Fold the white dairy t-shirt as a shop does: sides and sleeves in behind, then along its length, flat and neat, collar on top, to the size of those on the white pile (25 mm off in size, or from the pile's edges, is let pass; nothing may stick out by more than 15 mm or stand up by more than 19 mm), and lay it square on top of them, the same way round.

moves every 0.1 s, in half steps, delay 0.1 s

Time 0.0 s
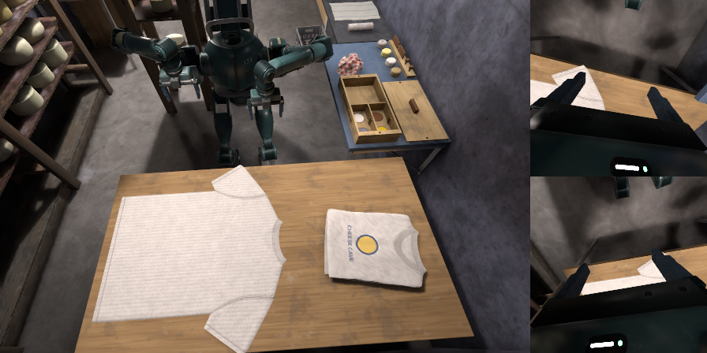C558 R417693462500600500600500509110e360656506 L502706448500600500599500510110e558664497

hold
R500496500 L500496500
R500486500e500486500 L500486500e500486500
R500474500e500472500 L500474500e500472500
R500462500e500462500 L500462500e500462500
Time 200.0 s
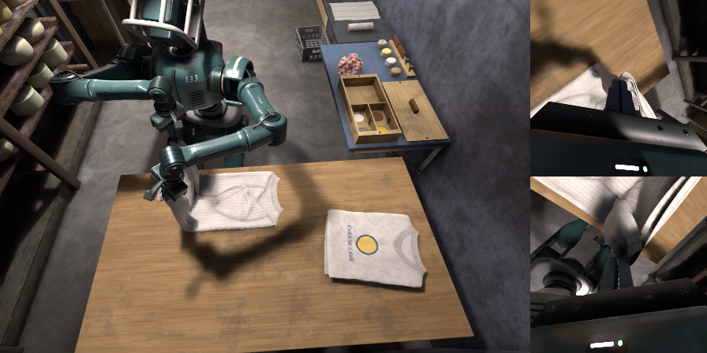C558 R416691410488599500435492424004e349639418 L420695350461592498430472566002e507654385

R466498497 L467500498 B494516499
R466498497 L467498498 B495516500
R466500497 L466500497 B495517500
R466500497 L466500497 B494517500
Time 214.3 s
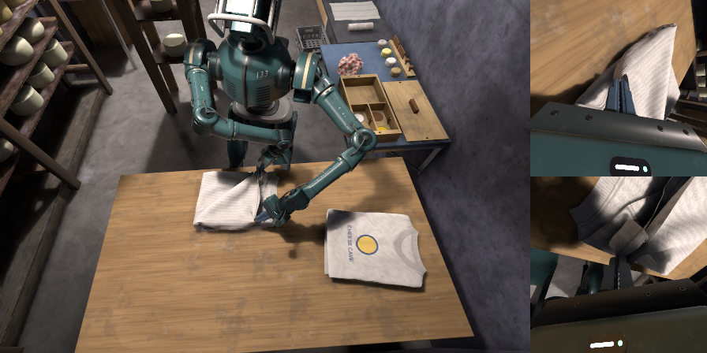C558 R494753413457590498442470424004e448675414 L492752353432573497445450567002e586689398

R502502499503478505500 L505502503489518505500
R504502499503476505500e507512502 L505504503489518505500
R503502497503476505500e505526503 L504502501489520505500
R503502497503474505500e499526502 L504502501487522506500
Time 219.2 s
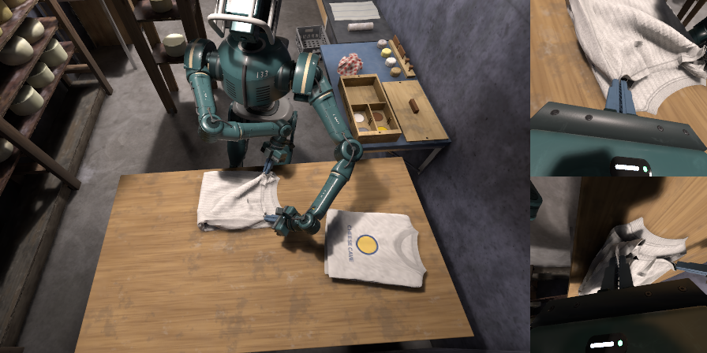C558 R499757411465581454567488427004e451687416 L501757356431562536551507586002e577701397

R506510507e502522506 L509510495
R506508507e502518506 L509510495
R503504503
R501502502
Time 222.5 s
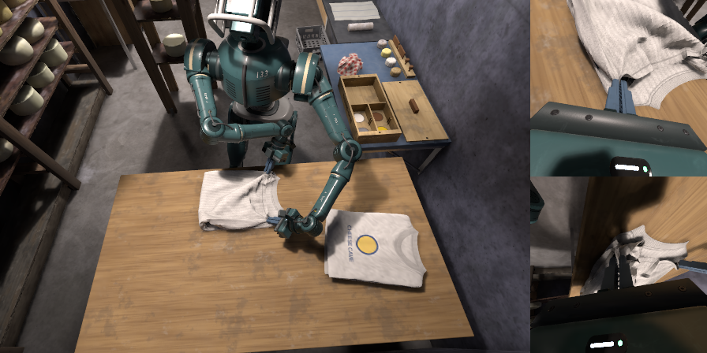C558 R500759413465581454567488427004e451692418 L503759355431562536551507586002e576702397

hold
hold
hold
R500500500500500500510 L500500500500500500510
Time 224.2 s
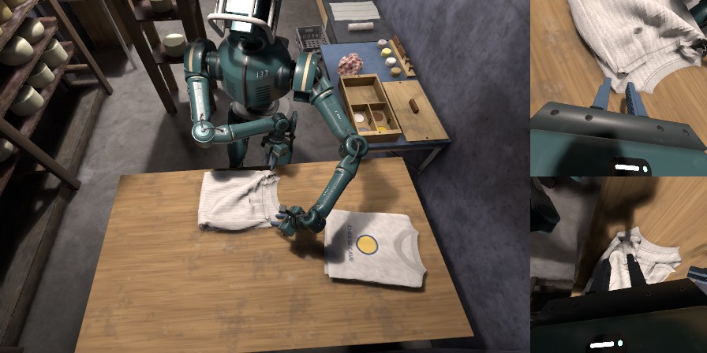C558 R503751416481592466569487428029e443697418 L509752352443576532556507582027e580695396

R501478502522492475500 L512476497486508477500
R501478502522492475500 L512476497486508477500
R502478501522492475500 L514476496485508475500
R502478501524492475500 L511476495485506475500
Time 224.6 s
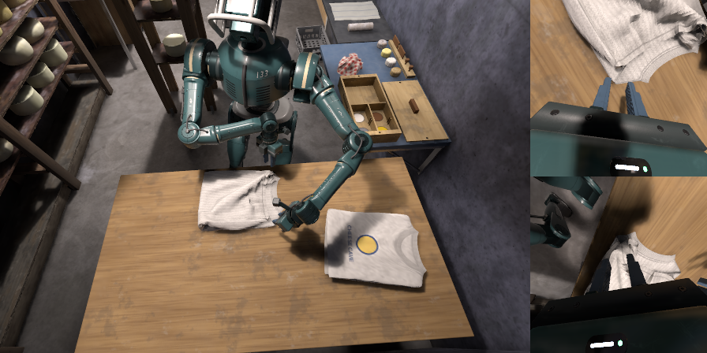C558 R503746416502598482570486430029e430698418 L512747351460588526562505578027e581688395

R501478502524492473500 L512476497485506475500
R501476502522492473500 L512476497486508477500
R501480502519494478500 L510480497488508480500
R502490501 L504488499493504489500
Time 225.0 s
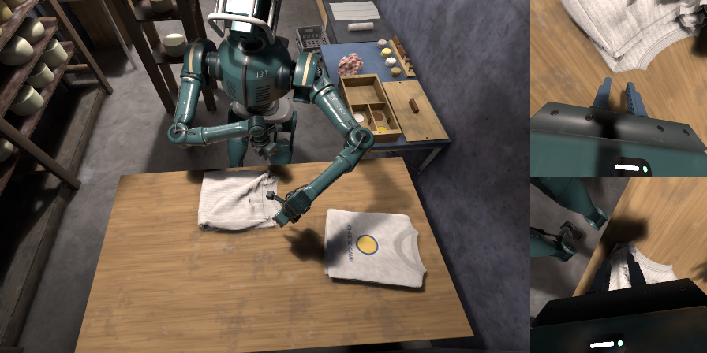C558 R503741417522598499572484432029e419700420 L515741350478596517567502574027e580682393

L502498499
R502500499500500500500
hold
R498500501
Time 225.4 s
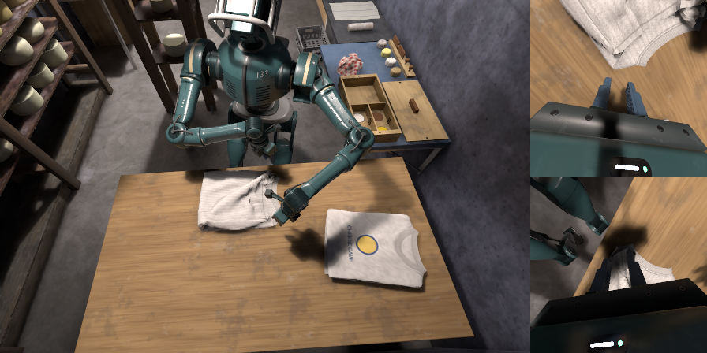C558 R504740417524597502572483432029e418701421 L515740350481597516568502574027e580681393

hold
R500500500 L498500501
hold
L498502501
hold
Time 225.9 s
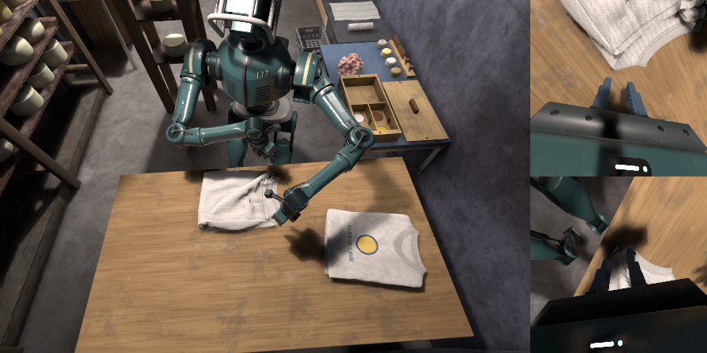C558 R504740417524597502571483432029e417701421 L515740350481597516568502574027e580681393

L500500500
E501500
E511500
E534502
E566504
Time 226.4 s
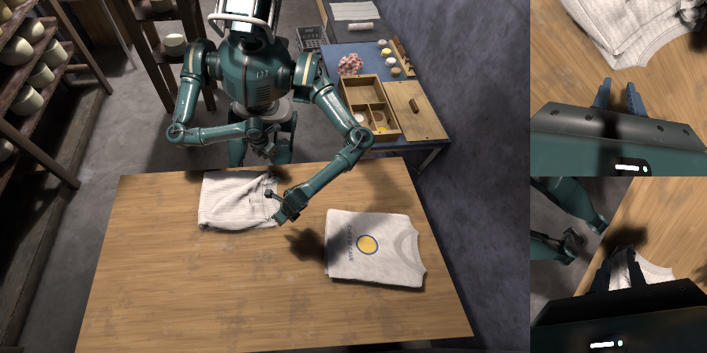C558 R504740417524597502571483432029e417701421 L515741350481597516568502574027e580681393

E598507
E624509
E642510
E650511
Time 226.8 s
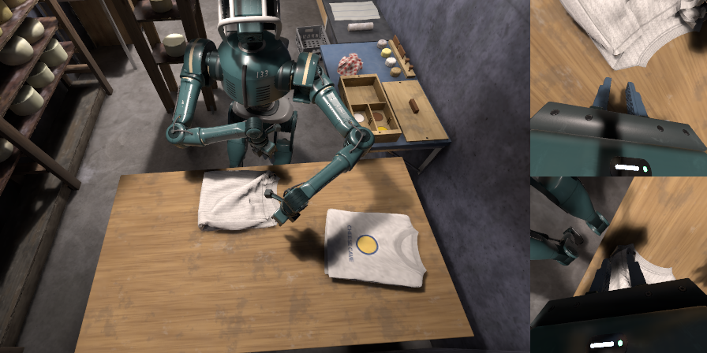C558 R504740417524597502571483432029e417701421 L515741350481597516568502574027e580681393

E648510
E635509
E612508
E581506
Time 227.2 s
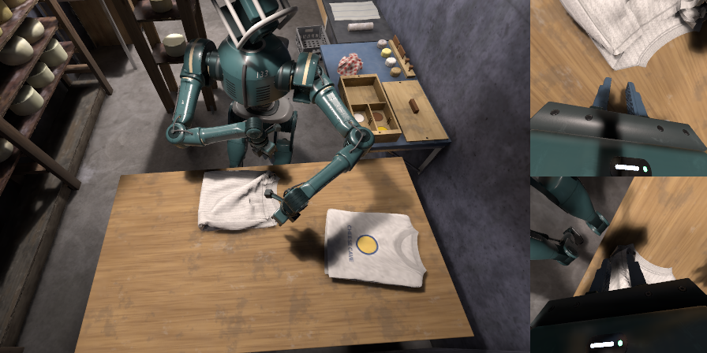C558 R504740417524597502571483432029e417701421 L515741350481597516568502574027e580681393

E547503
hold
hold
hold
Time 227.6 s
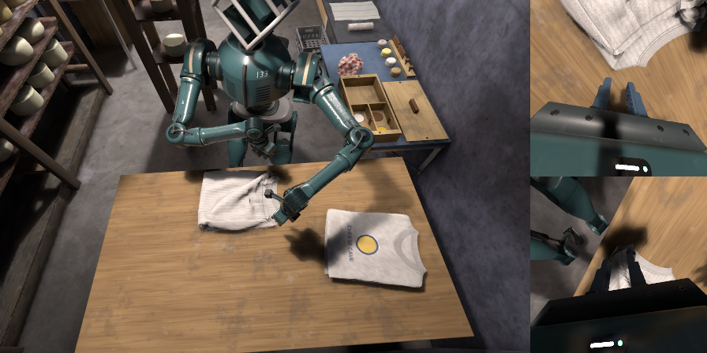C558 R504740417524597502571483432029e417701421 L515741350481597516568502574027e580681393

hold
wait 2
E497500
E483499
E457497
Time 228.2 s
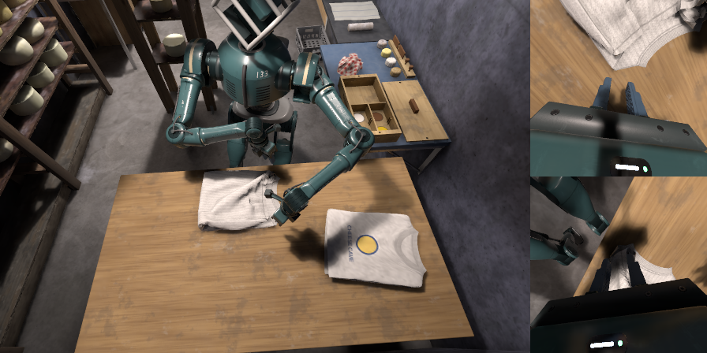C558 R504740417524597502571483432029e417701421 L515741350481597516568502574027e580681393

E425495
E394493
E370491
E354490
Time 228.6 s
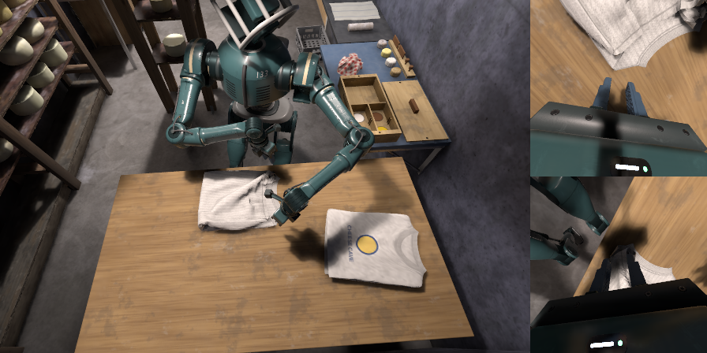C558 R504740417524597502571483432029e417701421 L515741350481597516568502574027e580681393

E349489
E355490
E371491
E397493
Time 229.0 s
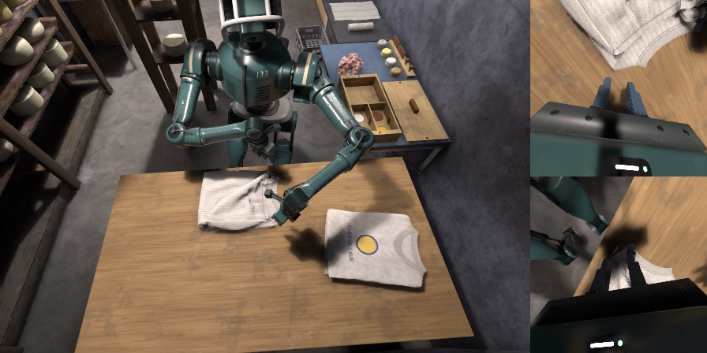C558 R504740417524597502571483432029e417701421 L515741350481597516568502574027e580681393

E429495
hold
hold
hold
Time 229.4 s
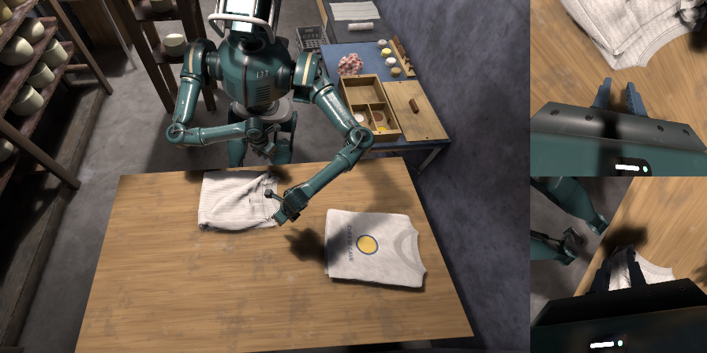C558 R504740417524597502571483432029e417701421 L515741350481597516568502574027e580681393

hold
hold
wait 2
R487502499504508499515
R476502496506518500500
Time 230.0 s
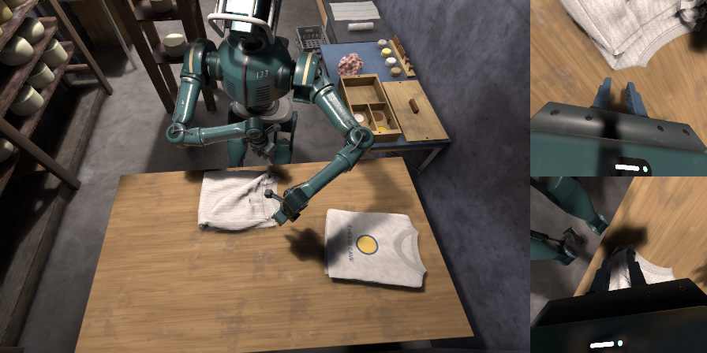C558 R503740417524597502571484432029e417701421 L515741350481597516568502574027e580681393

R469502494506524500500
R467502494508524500500
R467502494508526500500
R467502494508526500500
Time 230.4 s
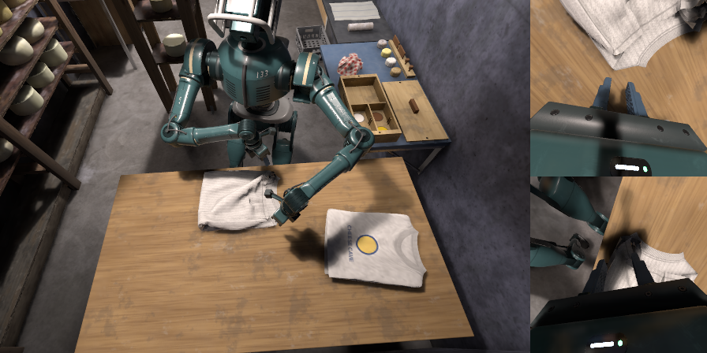C558 R497741416525597503558488419044e411703423 L515741350481597516568502574027e580681393

R465502493508526500500
R463502493508528500500
R461500494508530500500e468512521
R461502494510530499500
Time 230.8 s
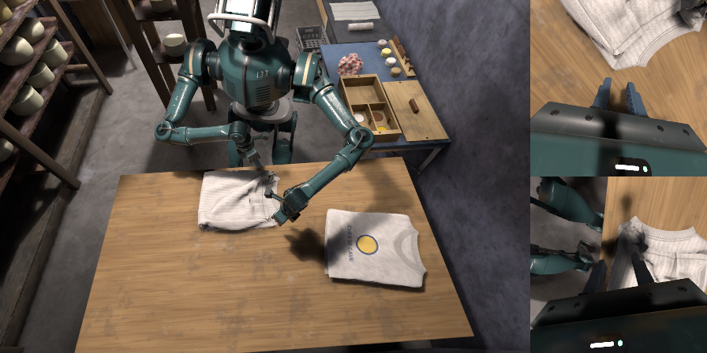C558 R489741414526596504539493408044e404704427 L515741350481597516568502574027e580681393

R461502492510530499500
R459502492510530499500
R459502492509532502500
R459502492509532502500
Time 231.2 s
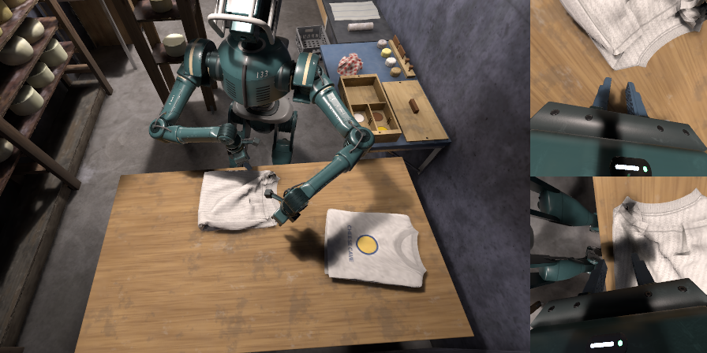C558 R480741413528596505517500401044e397706432 L515741350481597516568502574027e580681393

R458502491510532499500
R456502491510534499500
R456502491510534499500
R456502491510534499500
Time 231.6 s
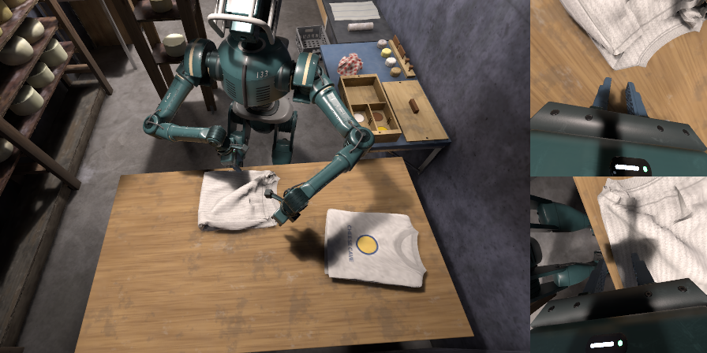C558 R470742411529596505491507401044e389706437 L515741350481597516568502574027e580681393

R454504492513534501500
R455502493513534501500
R456502491510534499500
R456502491510534499500
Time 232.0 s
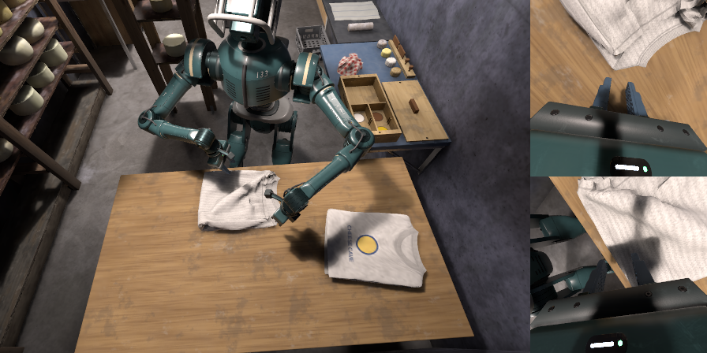C558 R461742409530595505466516407044e383706444 L515741350481597516568502574027e580681393

R454502492511534501500
R454502492511534501500
R456504491510534499500
R456502491510534499500
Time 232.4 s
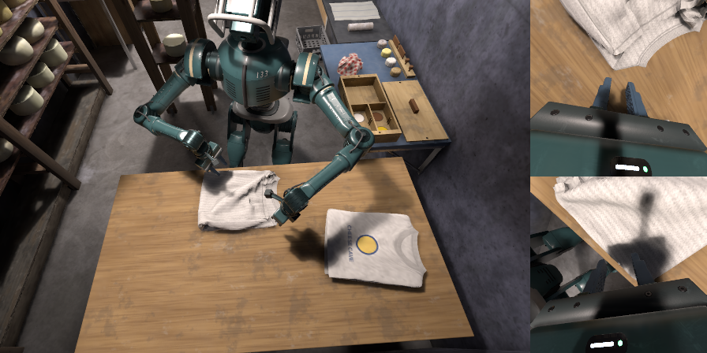C558 R451743408531595505443523421044e377705450 L515741350481597516568502574027e580681393

R456502491510534499500
R458502491510532499500
R459502492510532499500
R459502492510532499500
